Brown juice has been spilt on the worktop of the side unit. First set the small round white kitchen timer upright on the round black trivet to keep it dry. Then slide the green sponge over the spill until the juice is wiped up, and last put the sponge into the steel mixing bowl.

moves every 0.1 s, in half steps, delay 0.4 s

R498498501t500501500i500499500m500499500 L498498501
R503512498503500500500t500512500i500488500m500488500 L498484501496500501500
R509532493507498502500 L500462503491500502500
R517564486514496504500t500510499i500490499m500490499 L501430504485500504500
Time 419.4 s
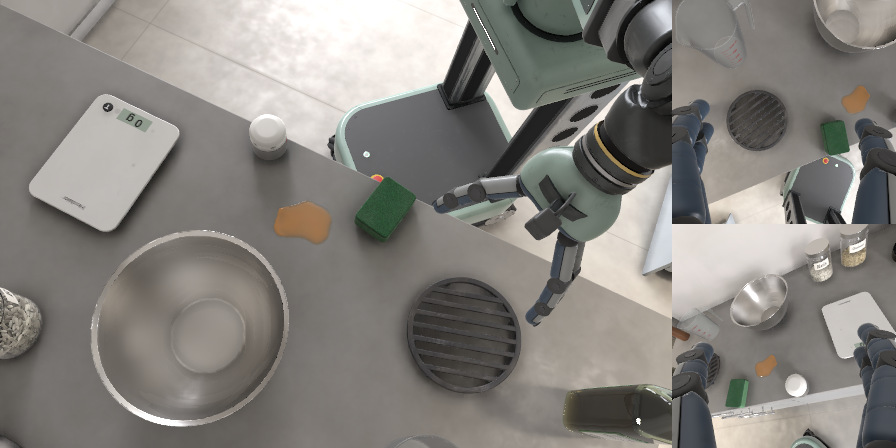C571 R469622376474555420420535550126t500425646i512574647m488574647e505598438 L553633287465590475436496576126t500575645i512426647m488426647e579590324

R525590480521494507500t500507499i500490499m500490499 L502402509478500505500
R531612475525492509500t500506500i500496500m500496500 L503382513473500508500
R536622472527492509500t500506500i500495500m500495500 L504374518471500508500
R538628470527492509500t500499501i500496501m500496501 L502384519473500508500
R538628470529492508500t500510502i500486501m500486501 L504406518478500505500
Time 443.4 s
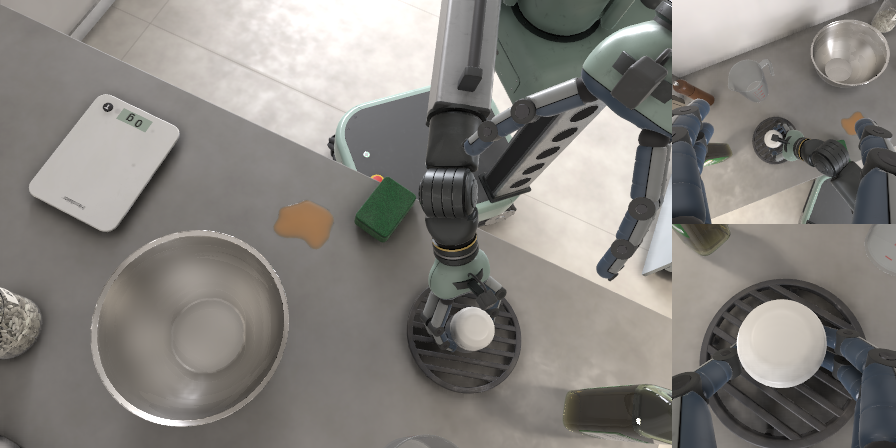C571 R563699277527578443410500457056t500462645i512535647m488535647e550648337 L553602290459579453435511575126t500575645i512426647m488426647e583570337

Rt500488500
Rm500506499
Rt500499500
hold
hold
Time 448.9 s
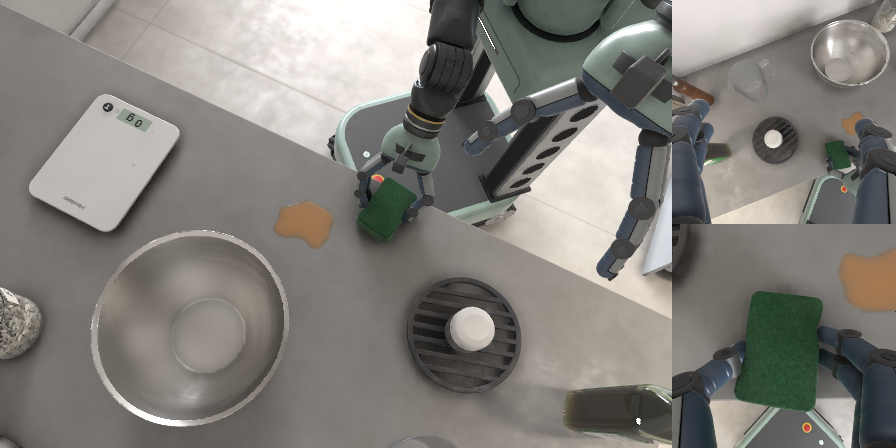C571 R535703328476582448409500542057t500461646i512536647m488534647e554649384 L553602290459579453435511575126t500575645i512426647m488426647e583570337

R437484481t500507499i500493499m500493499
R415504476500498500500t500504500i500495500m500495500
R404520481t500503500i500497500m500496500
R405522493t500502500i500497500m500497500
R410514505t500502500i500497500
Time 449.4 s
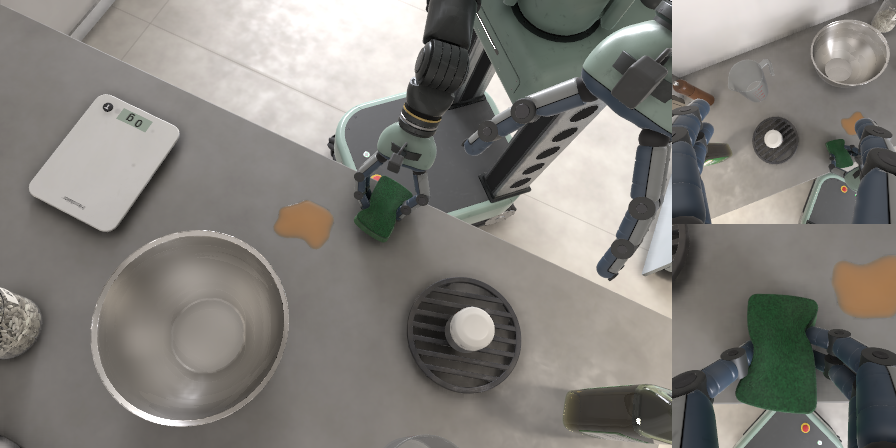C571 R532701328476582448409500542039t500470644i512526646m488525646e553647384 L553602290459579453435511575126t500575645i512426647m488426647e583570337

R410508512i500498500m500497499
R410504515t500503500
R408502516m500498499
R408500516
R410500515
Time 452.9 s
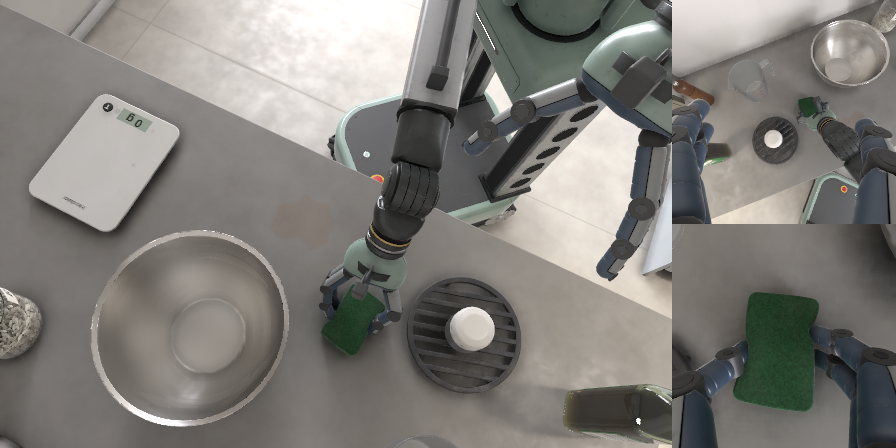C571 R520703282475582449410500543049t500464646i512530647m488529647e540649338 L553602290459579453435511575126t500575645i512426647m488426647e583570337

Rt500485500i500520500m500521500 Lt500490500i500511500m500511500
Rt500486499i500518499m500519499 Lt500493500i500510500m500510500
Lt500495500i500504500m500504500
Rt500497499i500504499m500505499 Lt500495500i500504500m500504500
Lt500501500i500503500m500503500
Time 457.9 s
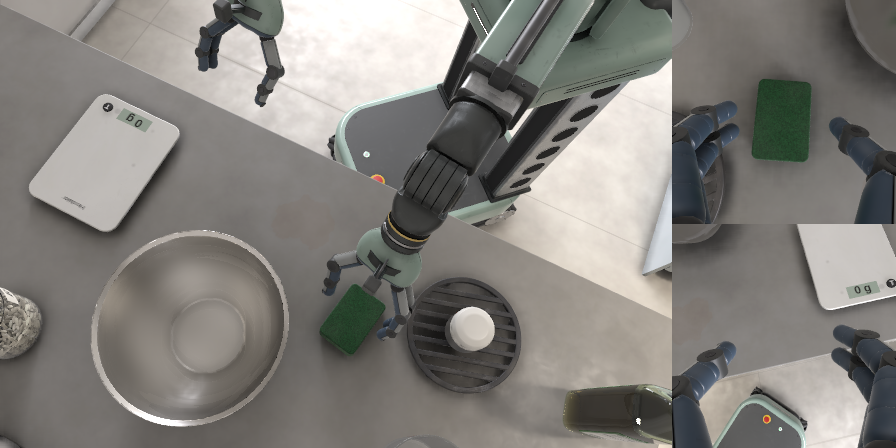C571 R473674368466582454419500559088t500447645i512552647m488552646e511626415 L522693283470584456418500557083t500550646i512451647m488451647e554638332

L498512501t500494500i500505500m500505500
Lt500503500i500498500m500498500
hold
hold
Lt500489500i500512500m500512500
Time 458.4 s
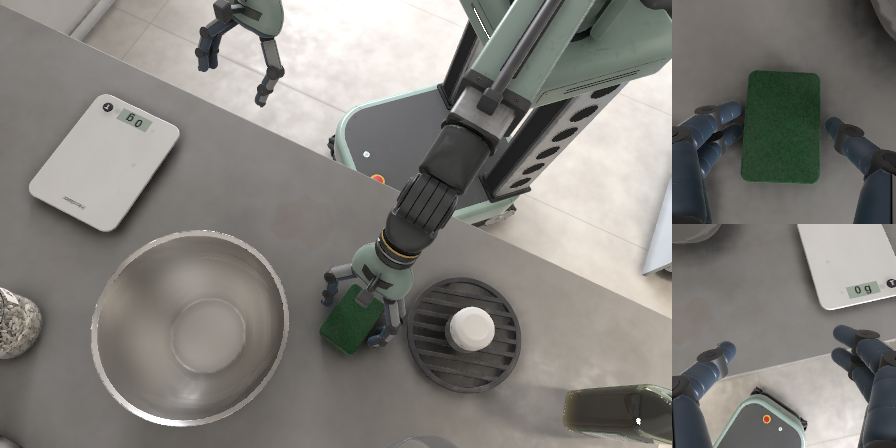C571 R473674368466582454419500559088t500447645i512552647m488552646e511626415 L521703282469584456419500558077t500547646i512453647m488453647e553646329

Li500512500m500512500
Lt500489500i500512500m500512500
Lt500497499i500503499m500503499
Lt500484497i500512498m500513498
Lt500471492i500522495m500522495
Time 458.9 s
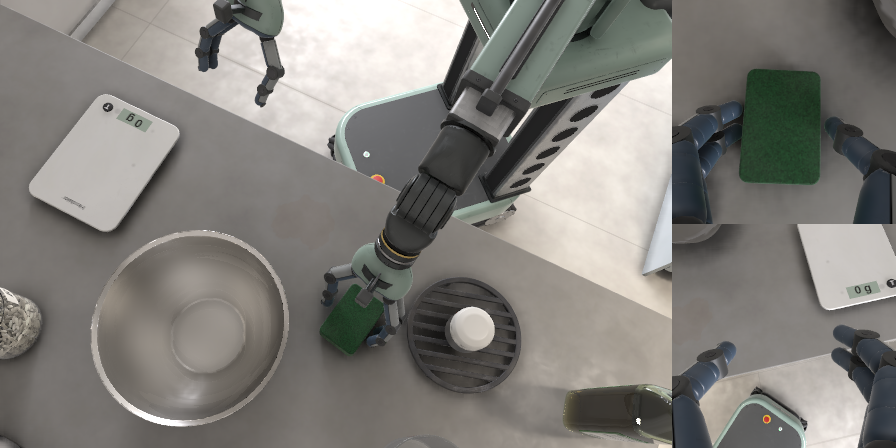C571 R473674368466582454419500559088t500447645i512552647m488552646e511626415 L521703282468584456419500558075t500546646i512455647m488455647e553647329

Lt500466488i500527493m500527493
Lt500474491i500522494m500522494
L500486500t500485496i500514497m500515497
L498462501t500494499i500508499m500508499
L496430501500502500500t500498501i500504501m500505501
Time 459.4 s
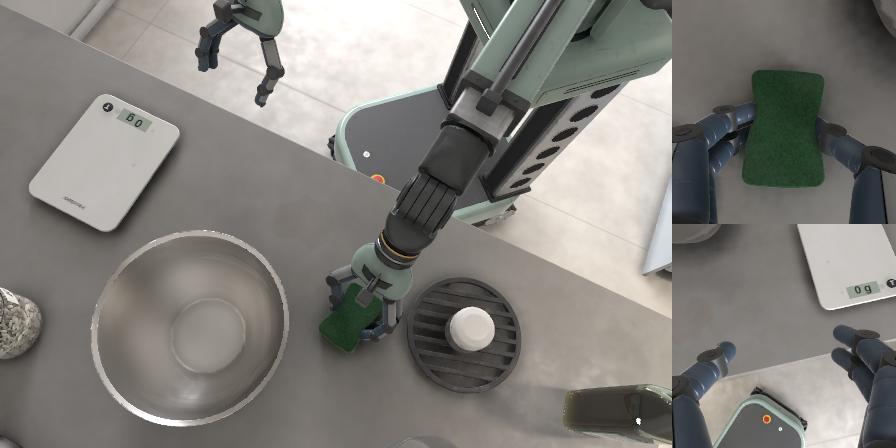C571 R473674368466582454419500559088t500447645i512552647m488552646e511626415 L521703282468584456419500558036t500525643i512473645m488472645e553647329

L490398500502506499500t500498500i500503500m500504500
L482376499502508499500t500498500i500503500m500504500
L473364498503510498500t500497500i500503500m500504499
L458366498503510498500t500497500i500503500m500503499
L438376495503510498500t500497499i500503499
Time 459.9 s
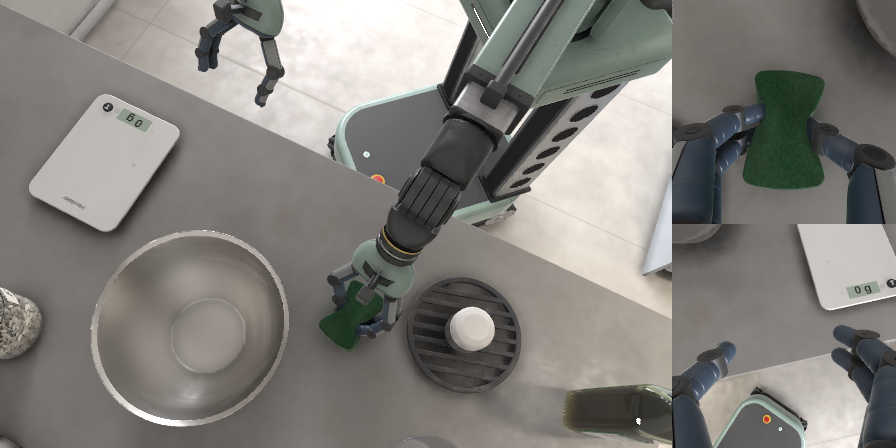C571 R473674368466582454419500559088t500447645i512552647m488552646e511626415 L520697282468584457419500559030t500523644i512477646m488476646e553643329

L413398492503510498500t500496499i500503499m500503499
L389424488503510498500t500496499i500503499
L370450487503510498500
L360472488503510498500
L356488486503510498500t500495499
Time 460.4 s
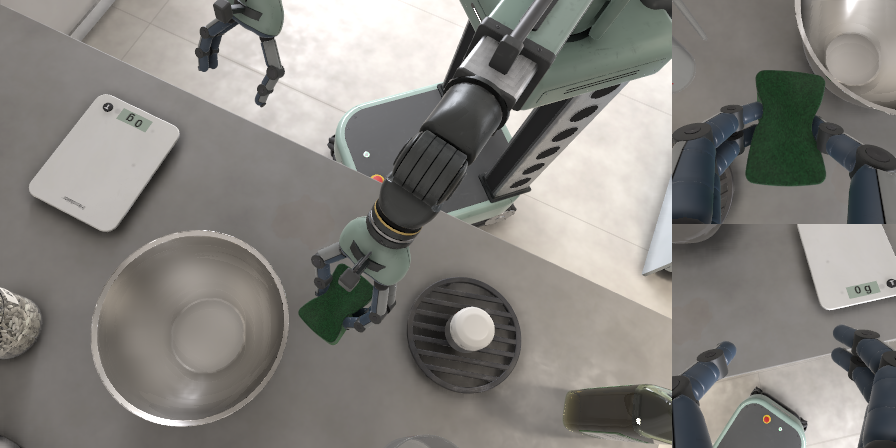C571 R473674368466582454419500559088t500447645i512552647m488552646e511626415 L513672281467586461423500564038t500529646i512474647m488474647e548623326

L356502486503510498500i500504499
L365524487503510498500t500495499
L378552487503510498500m500504499
L403584490502508499500i500504499
L434610494
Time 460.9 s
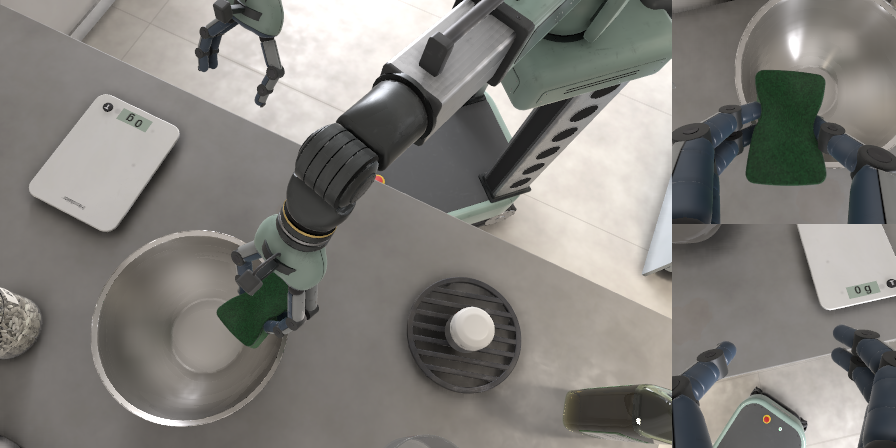C571 R473674368466582454419500559088t500447645i512552647m488552646e511626415 L490664279466587465427500569040t500530646i512473647m488473647e526614319

L463626496
L482630496
L492618499
L497596500
L498570501t500495499
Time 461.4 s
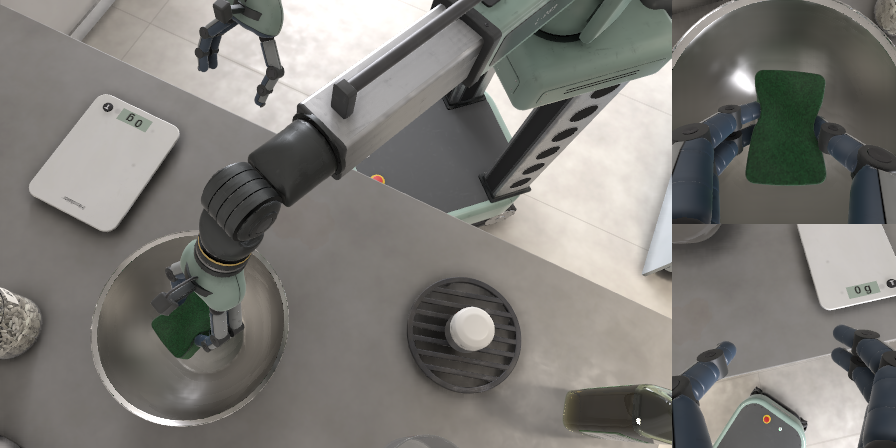C571 R473675368466582454419500559088t500447645i512552647m488552646e511626415 L466678276466589468431500573041t500530646i512473647m488472647e506623313

L500552500
L500534500
hold
hold
L498500501
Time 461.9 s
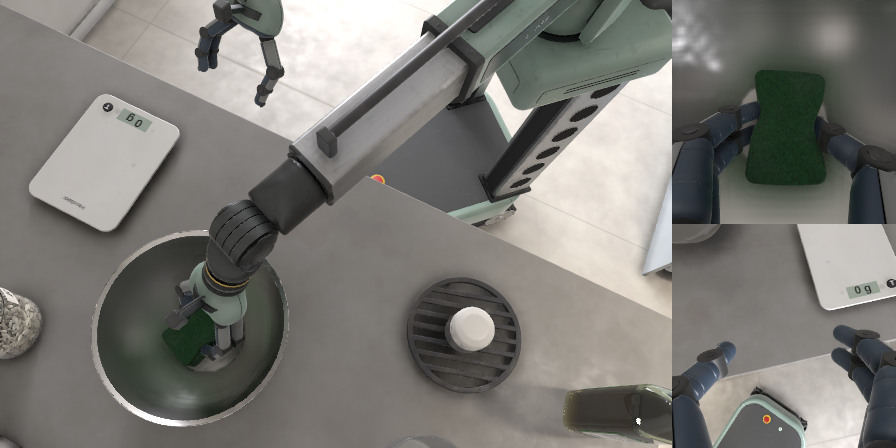C571 R473675368466582454419500559088t500447645i512552647m488552646e511626415 L464698275466589468432500573041t500530646i512473647m488472647e503641312

hold
hold
Lt500497500i500502500m500503500
Lt500505500i500494500m500494500
Lt500513500i500485500m500486500
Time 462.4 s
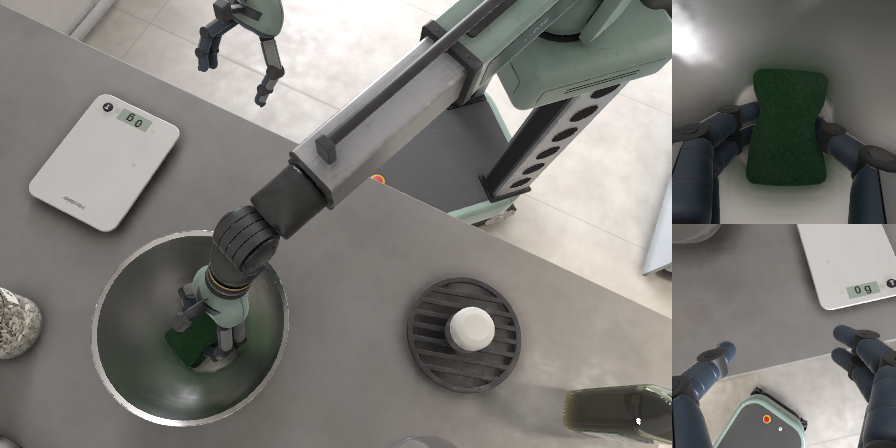C571 R473674368466582454419500559088t500447645i512552647m488552646e511626415 L465702275466588468432500573041t500530646i512473647m488472647e504645312

Lt500514499i500484499m500484499
Lt500512499i500486499m500487499
Lt500506499i500493499m500493499
Lm500498500
Lt500499500
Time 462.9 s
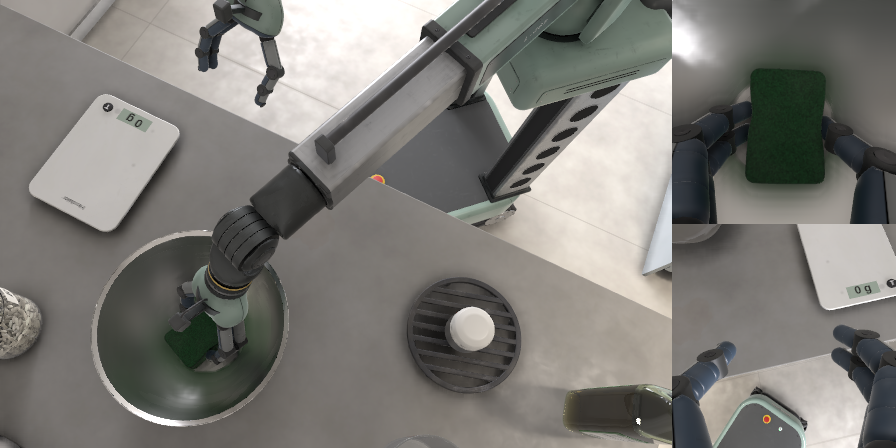C571 R473675368466582454419500559088t500447645i512552647m488552646e511626415 L464702275466588468432500573060t500540646i512463647m488462647e503645312

L502486503t500499500i500501500
L507464505
L511434511
L517404515
L524384524
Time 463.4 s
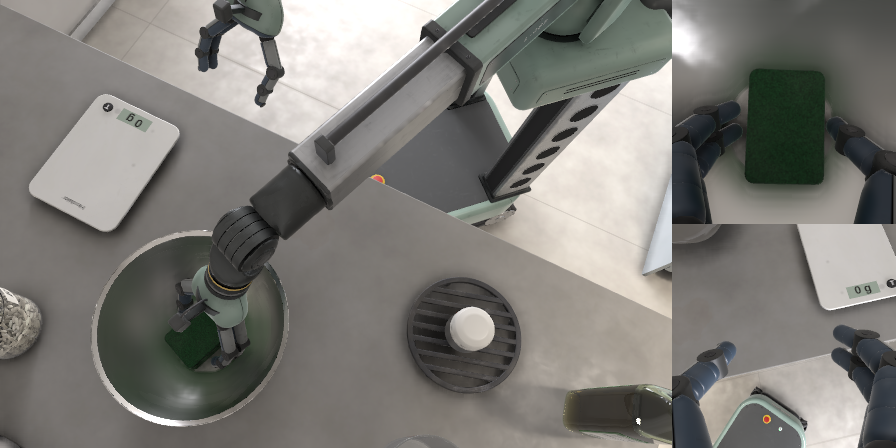C571 R473675368466582454419500559088t500447645i512552647m488552646e511626415 L464702275466588468432500573077t500547645i512453646m488454647e503645312

L532374531
L542374541
L550378547
L555384554
L559390555
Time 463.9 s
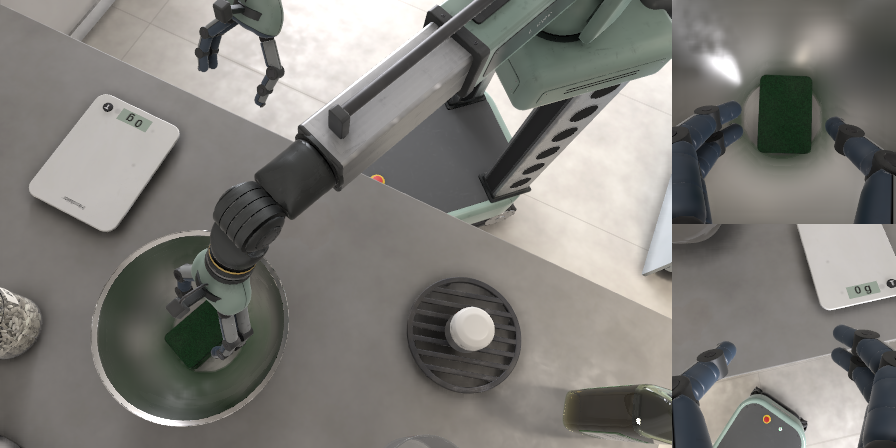C571 R473675368466582454419500559088t500447645i512552647m488552646e511626415 L467687278466588468432500573076t500547645i512454646m488454647e506635314

L554404552
L545422544
L532446531
L518468516
hold
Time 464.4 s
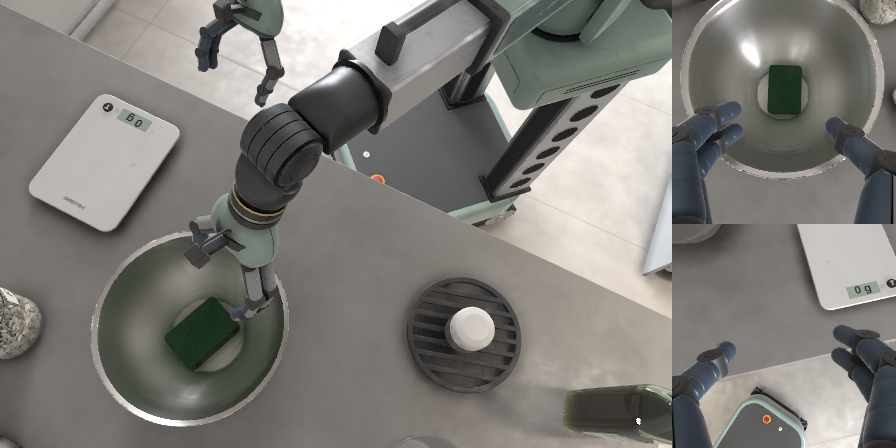C571 R473675368466582454419500559088t500447645i512552647m488552646e511626415 L478663288466588468432500573076t500547645i512454646m488454647e515615323

hold
hold
hold
hold
hold
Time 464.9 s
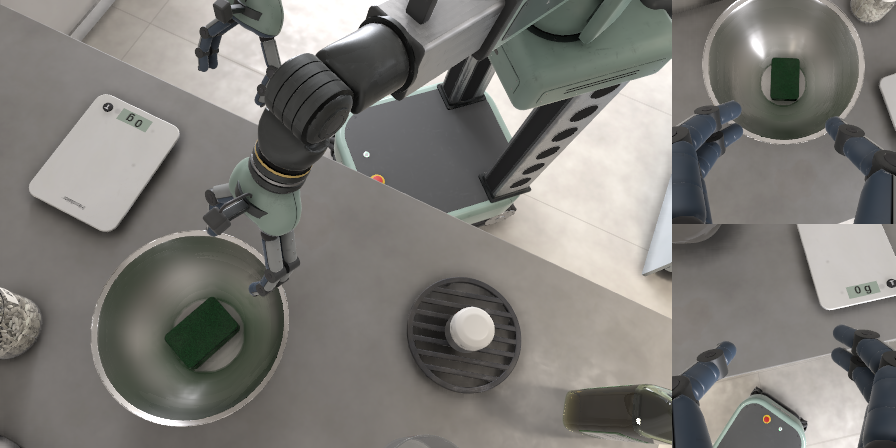C571 R473674368466582454419500559088t500447645i512552647m488552646e511626415 L483655292466588468432500573076t500547645i512454646m488454647e521606328

hold
hold
hold
hold
hold
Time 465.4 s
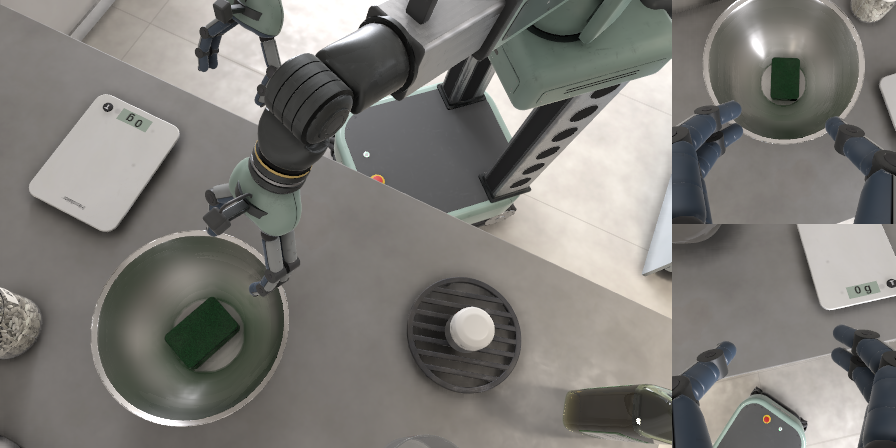C571 R473675368466582454419500559088t500447645i512552647m488552646e511626415 L483655292466588468432500573076t500547645i512454646m488454647e521606328

hold
hold
hold
hold
hold
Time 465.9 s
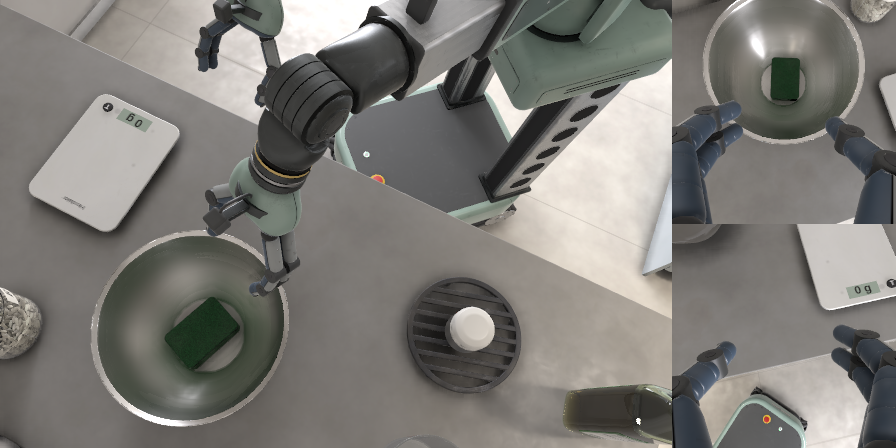C571 R473675368466582454419500559088t500447645i512552647m488552646e511626415 L483655292466588468432500573076t500547645i512454646m488454647e521606328

hold
hold
hold
hold
hold
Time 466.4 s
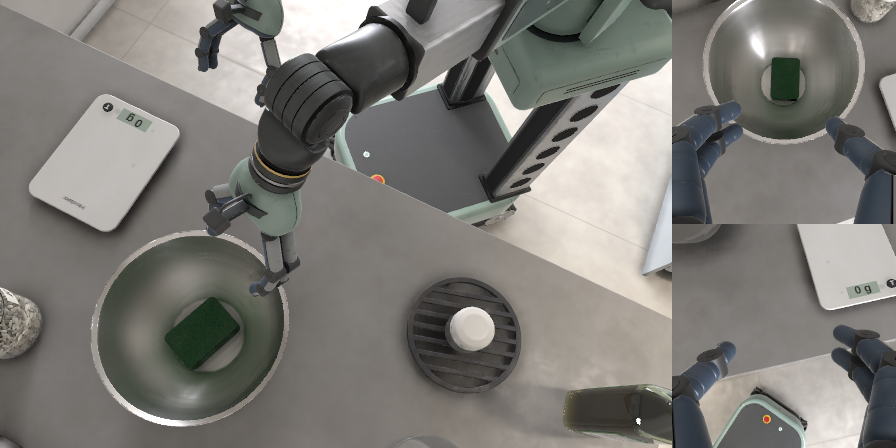C571 R473675368466582454419500559088t500447645i512552647m488552646e511626415 L483655292466588468432500573076t500547645i512454646m488454647e521606328

done
